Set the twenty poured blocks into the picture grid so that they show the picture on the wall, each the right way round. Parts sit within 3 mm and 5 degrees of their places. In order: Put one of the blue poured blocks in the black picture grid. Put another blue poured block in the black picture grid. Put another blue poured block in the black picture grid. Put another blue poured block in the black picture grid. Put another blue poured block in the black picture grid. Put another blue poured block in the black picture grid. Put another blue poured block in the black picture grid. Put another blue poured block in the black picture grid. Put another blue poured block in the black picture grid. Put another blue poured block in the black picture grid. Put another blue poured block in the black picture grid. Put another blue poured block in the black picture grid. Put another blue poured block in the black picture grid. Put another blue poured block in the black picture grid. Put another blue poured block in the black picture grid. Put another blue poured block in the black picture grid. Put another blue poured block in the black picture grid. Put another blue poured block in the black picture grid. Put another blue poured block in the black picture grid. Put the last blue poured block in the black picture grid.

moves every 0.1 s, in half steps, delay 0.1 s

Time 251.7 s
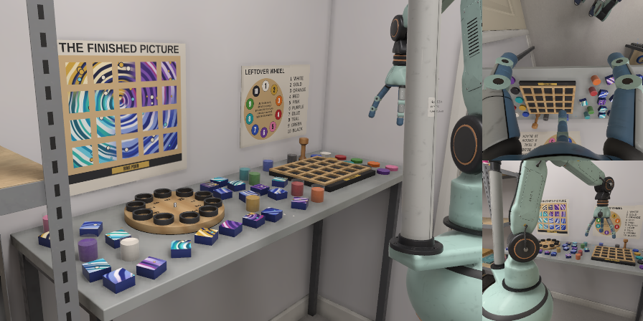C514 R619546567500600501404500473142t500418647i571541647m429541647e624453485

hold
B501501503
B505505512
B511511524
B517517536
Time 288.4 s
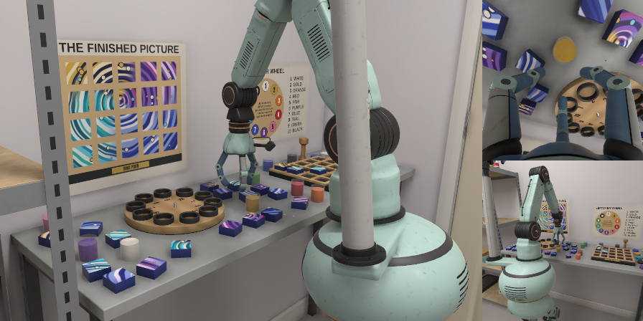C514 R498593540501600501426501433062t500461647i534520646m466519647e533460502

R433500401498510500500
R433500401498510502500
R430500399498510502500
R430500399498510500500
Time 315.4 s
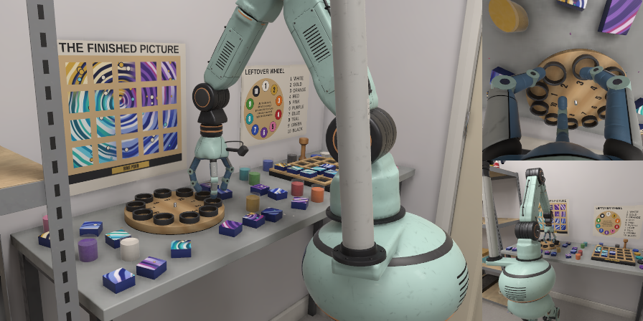C514 R479592525501600501422501437062t500461646i533520646m466519646e524463497

R408500409498510502500
R408500409498508500500
R406502410498508500500
R406502410498510502500
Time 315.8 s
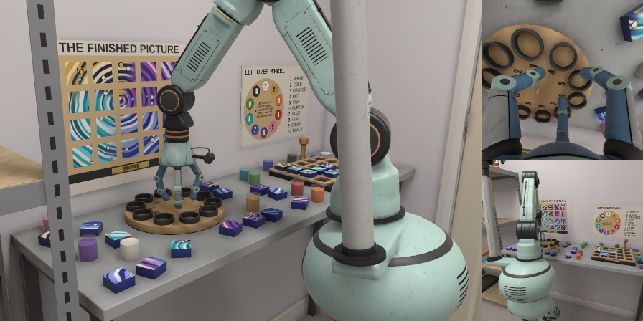C514 R459592506501600500418501443062t500461646i533520646m466519646e514467490

R408500411498510502500
R416502418500508500500
R426504430500506500500
R448510451498506502500
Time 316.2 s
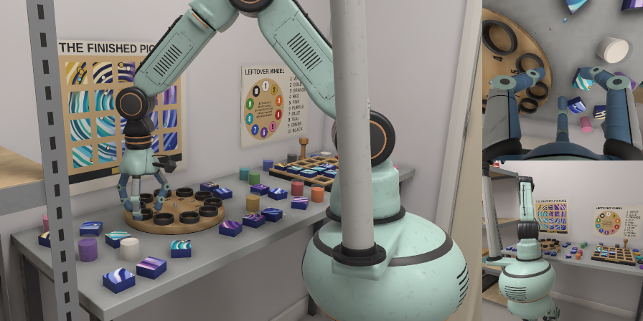C514 R440593487501600501414501448062t500461646i533520646m466519646e504474482

R468516471
R486512488
hold
hold
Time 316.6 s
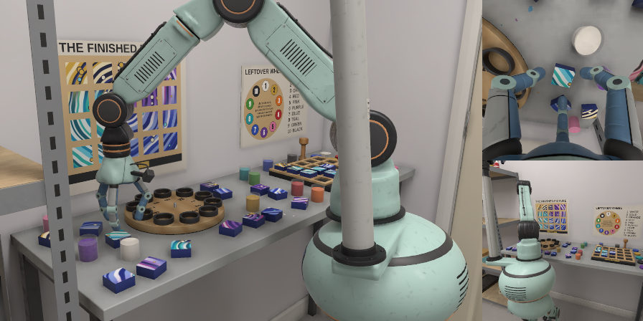C514 R434595481500600500413500450062t500461646i533520646m466519646e501476481

R500500500
hold
R494500501
R488500502500502500500
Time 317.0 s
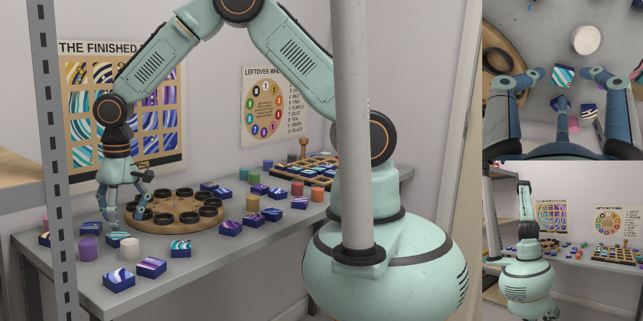C514 R434595481500600500413500450062t500461646i533520646m466519646e501477481

R486500503
R488500502
R492500501
hold
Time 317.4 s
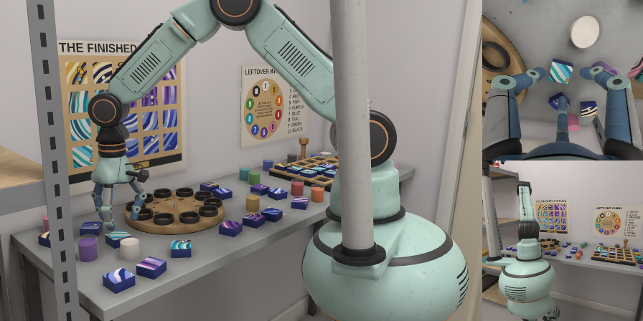C514 R431595482500600500413500451062t500461646i533520646m466519646e499478481

hold
R502520500
R502538502
R502544502
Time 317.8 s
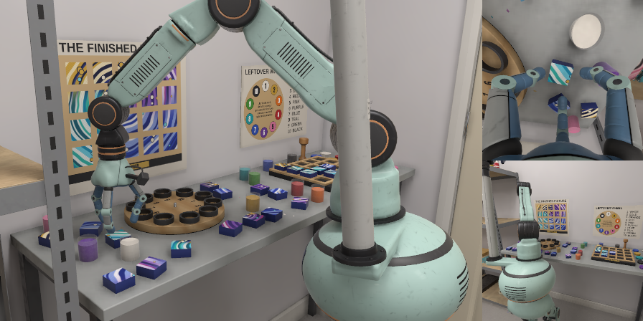C514 R432599482500600500413500451062t500461646i533520646m466519646e498480481

R500538500t500505500i495497500m505497500
R500526500t500511500i490494500m510494500
R500514500t500506500i496497500m504498500
Rt500503499i495497499m505497499
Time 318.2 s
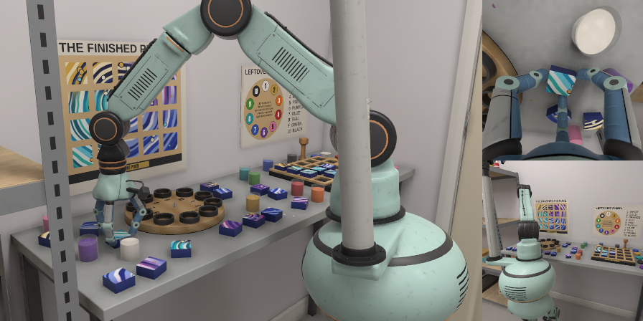C514 R432605482500600500413500451050t500467647i529517647m471516647e495483481

Rt500503499i493496498m506497498
hold
Rt500505499i492496498m508497498
R500498500
R500484500
R500464502
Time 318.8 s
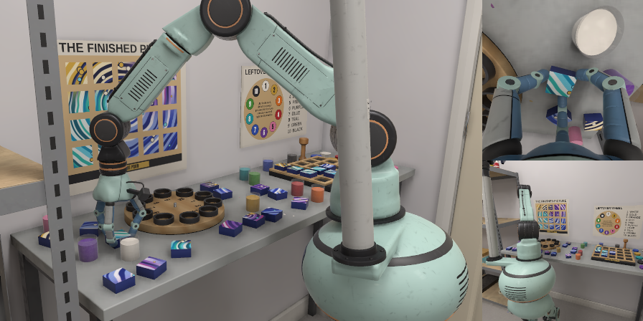C514 R432605482500600500413500451049t500468646i528516647m472516646e496482481

R510442508500506500500
R522428518500516500500
R543444535500530500500
R563472553500544498500
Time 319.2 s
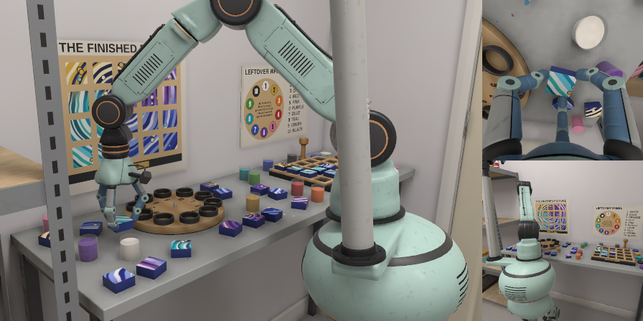C514 R435592485499600500409499459049t500468646i528516647m472516646e504473483

R580490567500552498500
R589496575502556498500
R592498577502556500500
R594500576500558500500
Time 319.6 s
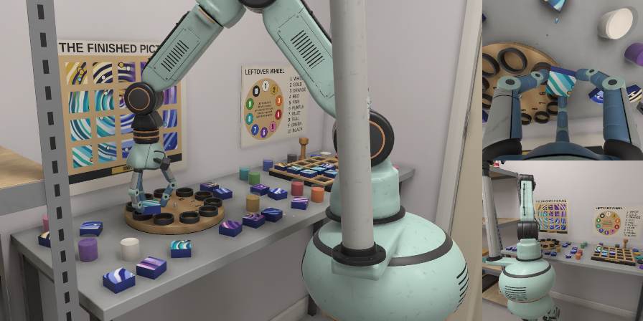C514 R453590500500600500400500497049t500468646i528516647m472516646e516466489

R594500576500558498500
R594500578502558498500
R592500579502558498500
R592500579502558498500
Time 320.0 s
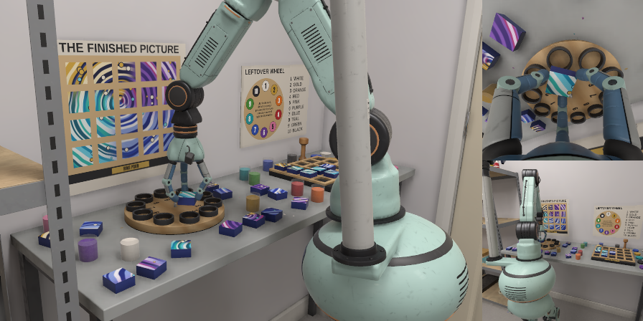C514 R473590517499600500408500540049t500468646i528516647m472516646e527461494

R592500577502556498500
R592500577502556498500
R594500578502558498500
R592500579502558498500
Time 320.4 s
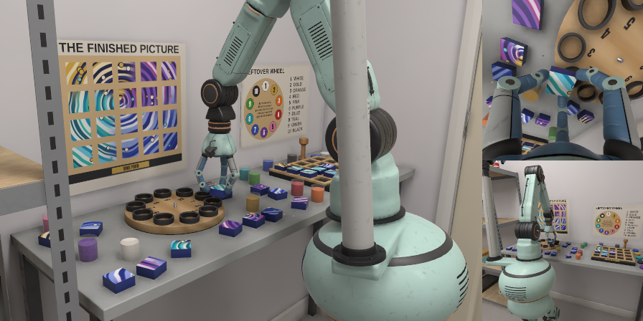C514 R491590531499600500429500571049t500468646i528516647m472516646e533459498

R592500579502558498500
R592500580502558498500
R592500580502558498500
R592500580502558498500
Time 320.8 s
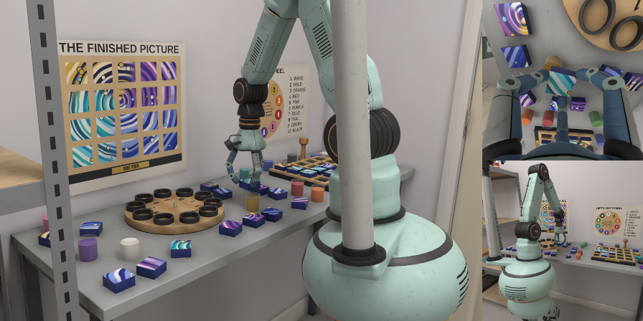C514 R514590550500600499472500596049t500468646i528516647m472516646e541459505

R590500579502556498500
R592500579502556498500
R592500580502558498500
R592502580502558498500
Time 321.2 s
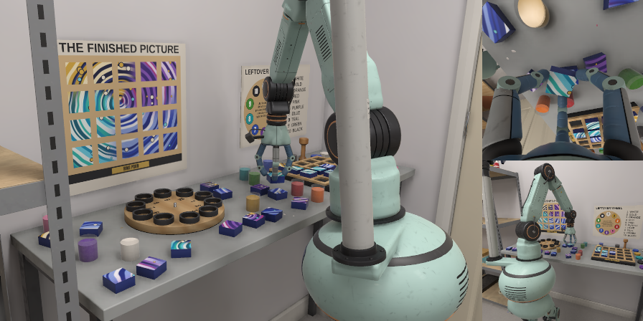C514 R534590567500600500515501599049t500468646i528516647m472516646e547461514

R590502581502556498500
R592500580502558498500
R593500582502558498500
R590502579500556498500
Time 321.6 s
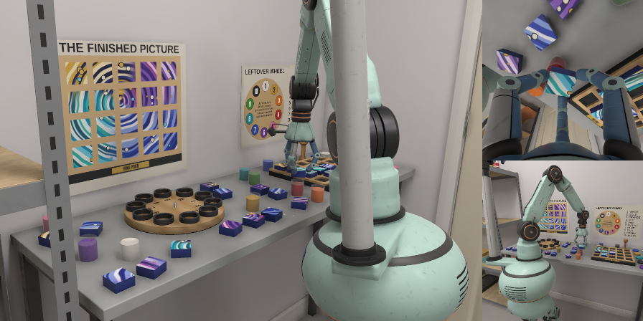C514 R555590584500600500556500583049t500468646i528516647m472516646e555466525

R583512572500552498500
R571522562502548498500
R551528545502536500500
R529526525502520500500i491497497m508498498
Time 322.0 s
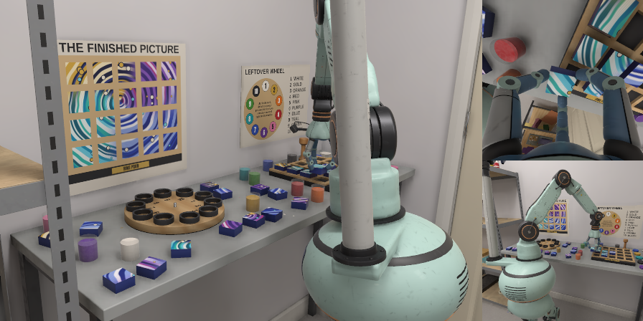C514 R570592598500600499581501559049t500468646i528516647m472516646e561472534

R512516510502510498500
hold
R500500502
hold
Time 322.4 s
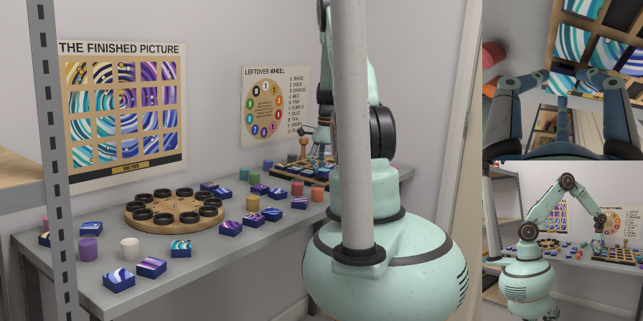C514 R574596601500600500586500550049t500468646i528517646m472516646e563475537

Rt500506498i490495497m510497497
R496506501500496500500t500510497i484492494m515494495
R494512503t500512496i482491493m518492494
R496514503
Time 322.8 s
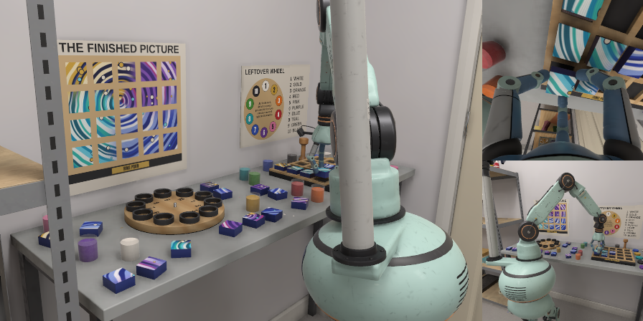C514 R574597601500600500586500552048t500469646i528516646m472516646e563476538

R500514500
R500514498i481490493
R500514500t500509497i486493495m513494495
Rt500503499i495498499m505498499
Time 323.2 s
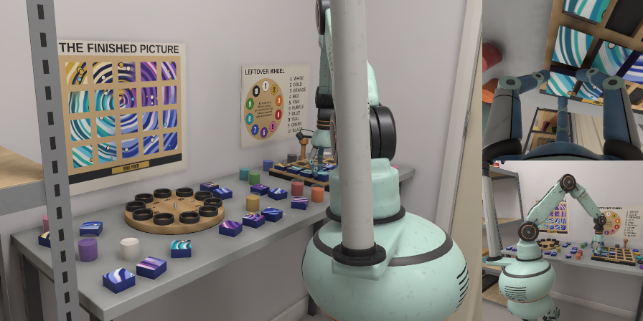C514 R574600601500600500585500552047t500469646i528516646m473516646e563477540

R500504500t500499500i501501500m499501500
Rt500497500i503502500m498502500
Rt500497500m498502500
hold
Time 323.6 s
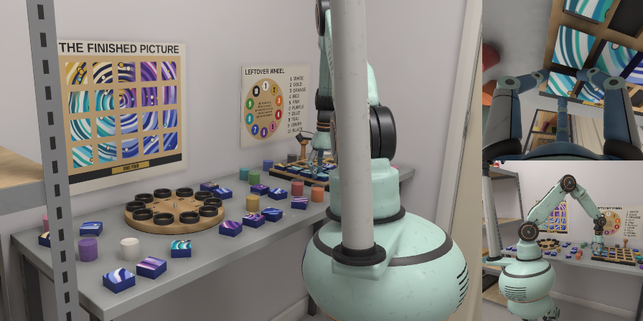C514 R574601601500600500585500552051t500468646i529517646m471517647e563478540

Ri502501500
R500498502
R500484502i503502501
R498468498t500497500i505503501m497501500
R492462489500498500500t500496500i503502500
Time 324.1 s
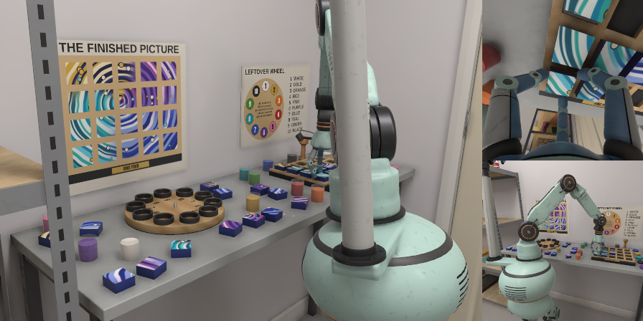C514 R574598602500600500585500552055t500465646i531518647m469518646e563476538

R481466475
R465480454500496500500
R449494432500494500500
R435498414498492500500
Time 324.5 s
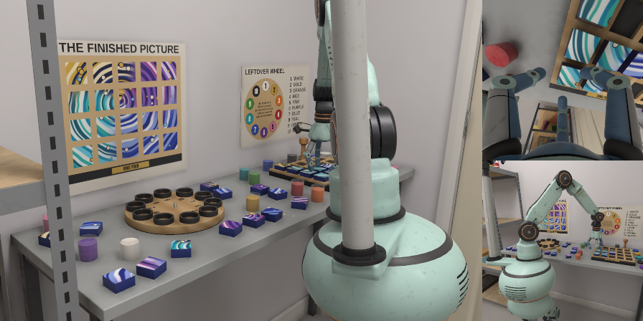C514 R570593596500600500584500553061t500462646i534520646m467519647e560471533

R425498404498492500500
R422500401500492500500
R422500399500492500500
R424500400498492500500
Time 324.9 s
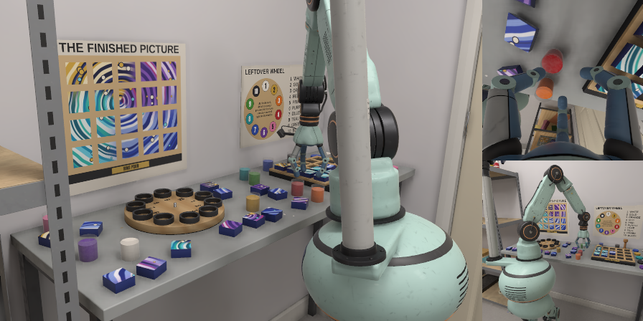C514 R552593574501600501581499559061t500462646i534520646m467519647e551462516

R424500400498492502500
R422500401498492502500
R422498401498492500500
R423498402498492500500
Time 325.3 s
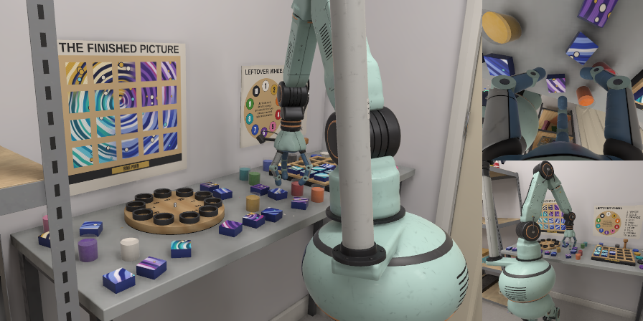C514 R537593554500600501578499563061t500462646i534520646m467519647e547458506

R419500405498492500500
R413500413498492502500
R407500414496492503500
R408500409496492503500
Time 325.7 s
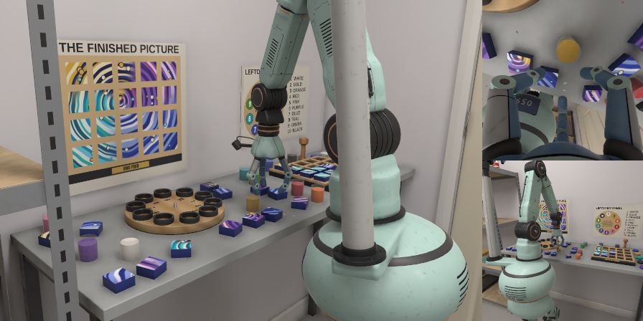C514 R517592532501600501573499568061t500461646i534520646m467519647e542455494

R413500402498492500500
R423500394498492500500
R431500391498492502500
R435500390498492502500
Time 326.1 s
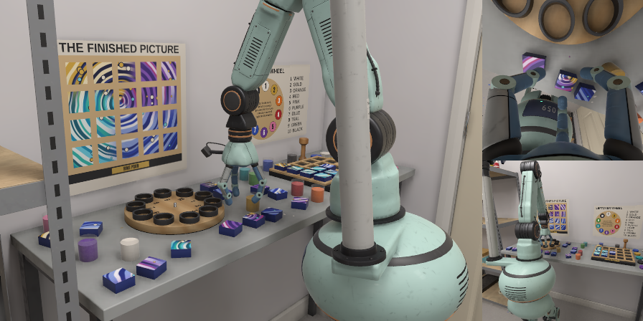C514 R499593510501600501569499573061t500461646i534520646m467519647e538455488

R433500392498492502500
R428500397496492501500
R423500402496492501500
R426502410498492500500
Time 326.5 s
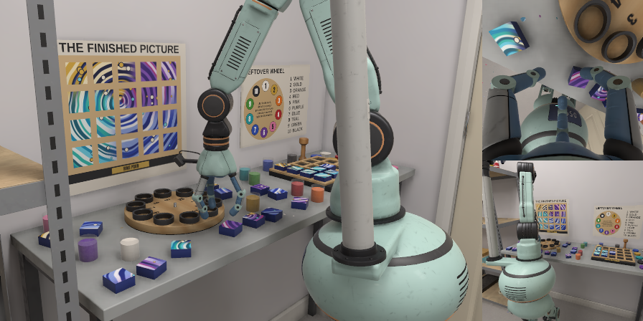C514 R484592487501600501564499577061t500461646i534520646m467519647e530457482

R437504422498494500500
R455512445496496501500
R472516469498496502500
R487512486498498502500
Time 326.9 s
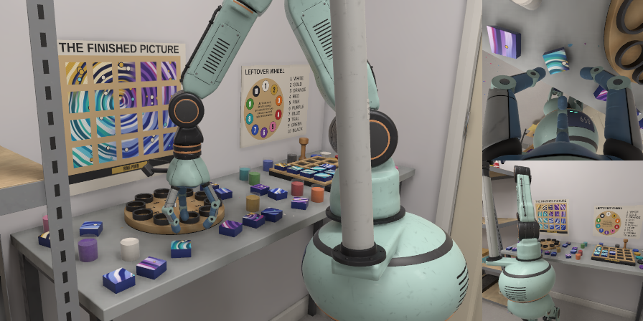C514 R473594472501600501560499580061t500461646i534520646m467519647e522461478

R495504495
hold
hold
R492510499
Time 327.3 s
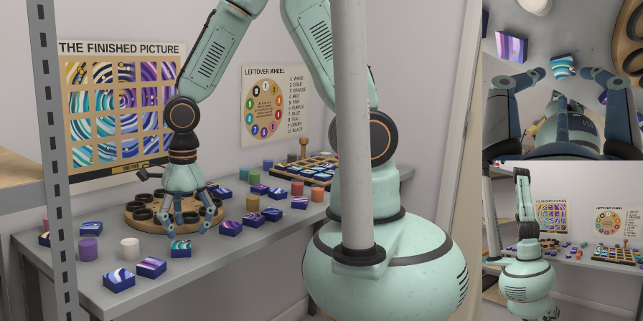C514 R472595471500600500560500580061t500461646i534520646m467519647e521461478

R486520499
R486528501
R490532500
R496532499
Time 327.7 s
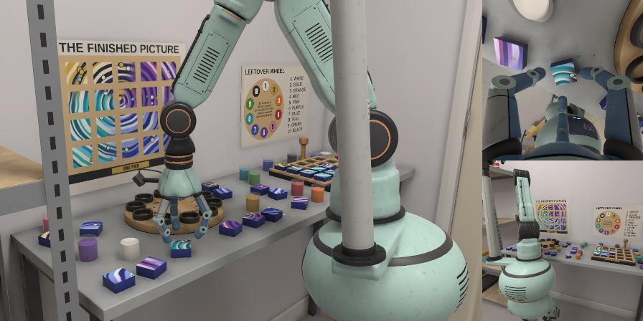C514 R469600471500600500560500580061t500461646i534520646m467519647e515465477

R500528500t500505500i495497500m505497500
R500520500t500511500i490494500m510494500
R500512500m509495500
Rt500501500i497498499m504498499
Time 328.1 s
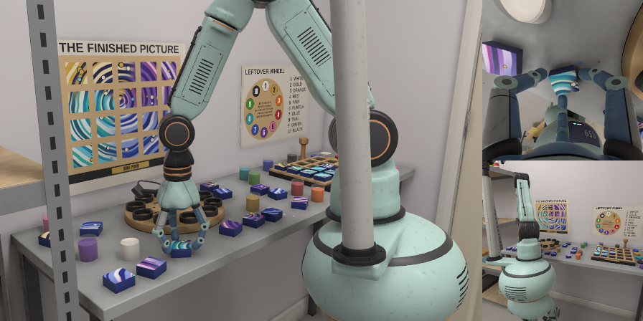C514 R469605471500600500560500580050t500468646i529517647m472516647e512467477

R500502500t500502498i495496497m506496497
hold
Rt500504499i495497498m505497498
R500498500m504498499
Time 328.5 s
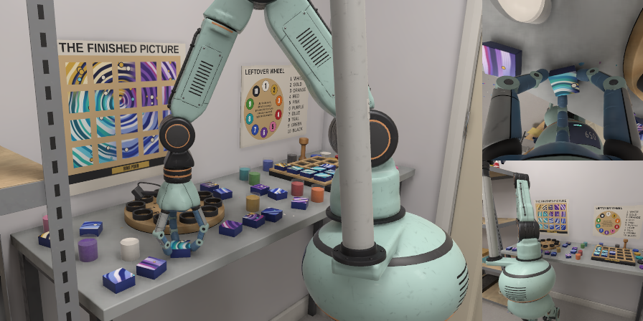C514 R469605471500600500560500580049t500467646i528516646m473515646e512467477

R500482500i496498499
R500464502
R506442513
R515430526500496500500
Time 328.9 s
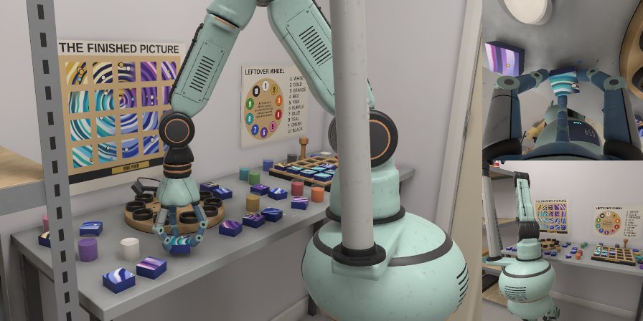C514 R469600471500600500560500580049t500467646i528516646m472516646e518463478

R530448549500494500500
R544472573500490498500
R552490592500488498500
R560498605500488500500
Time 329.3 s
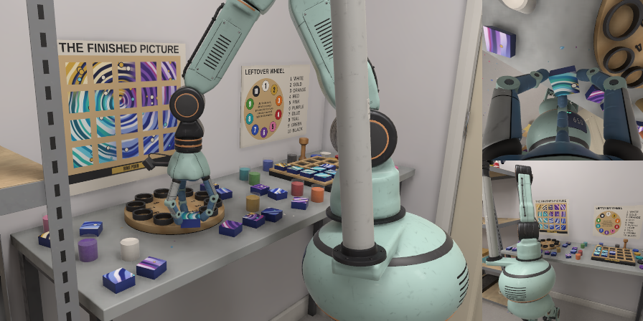C514 R476590484500600499555501583049t500467646i528516646m472516646e530457483

R565500610502488500500
R563500610502488500500
R563500610502486498500
R563500610502486498500
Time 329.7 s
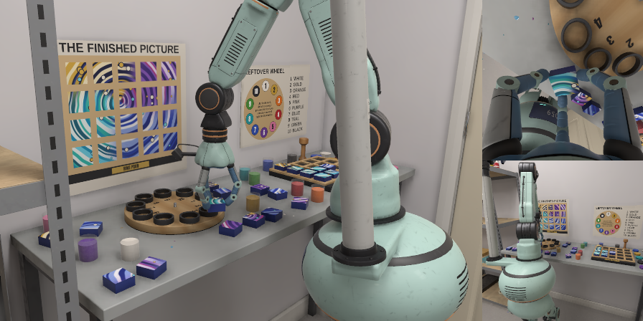C514 R490590507499600499547501588049t500467646i528517646m472516646e537456489

R563502610502488500500
R564502612502488500500i496497499m504496499
R564500612502486498500
R563500610502486498500
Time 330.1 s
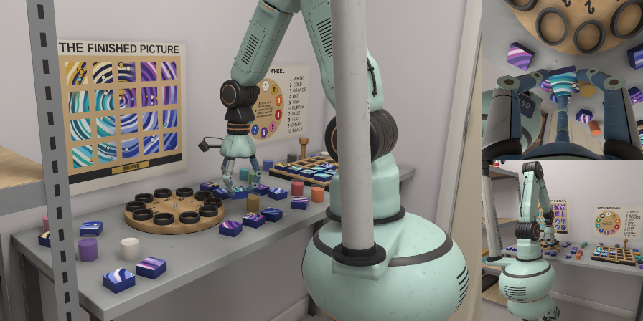C514 R504590531499600499539501592049t500467646i528516646m472515646e539457497

R563502610502488500500
R563502610502488500500
R562502613504486499500
R564502614504486497500
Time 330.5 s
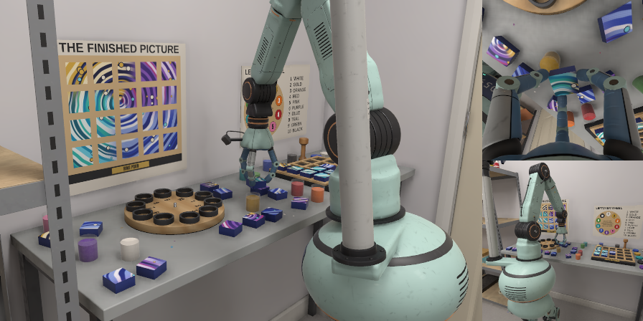C514 R518590555499600499529501596049t500467646i528516646m472515646e542460508

R562502613502488498500
R562502613502488500500
R564502612502486500500
R564502612502486498500
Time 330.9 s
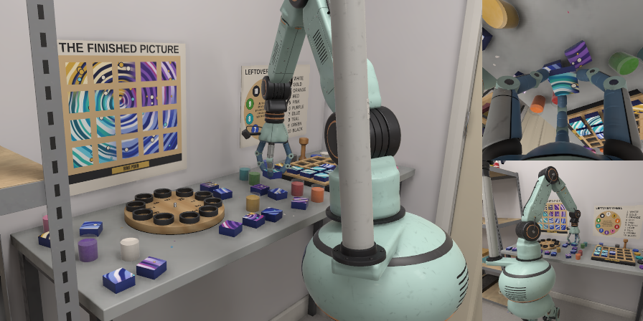C514 R532590579499600499520501598049t500467646i528516646m472515646e545466522

R564502612502488498500
R564502612502488500500i497496499m504498498
R564502612502488500500
R564502612502488500500
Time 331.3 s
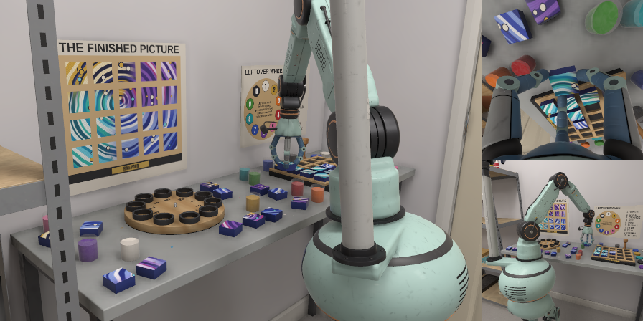C514 R546590604500600499510501599049t500467646i529516646m472515646e551476537

R558502605502486500500
R552504594502488500500
R542512574502490500500
R530522549502494500500
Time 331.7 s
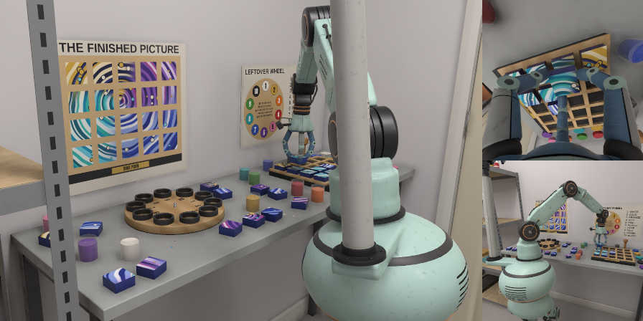C514 R559590625500600499501501600049t500467646i529516646m473516646e558489549

R513526526
R504526509
R500516502t500505498i496497499m503497499
hold
